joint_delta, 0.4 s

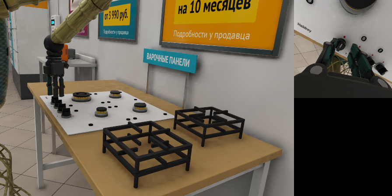R joints 112 -4 65 125 -86 -56 -80, 369 206 67, 1 0 -100, 40 -92 0, 42. Torso joints 659. Base. Camera 283 -965 344, 43 87 -24, 90 -43 7

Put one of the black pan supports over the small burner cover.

R529604477567499501497510 B500500500
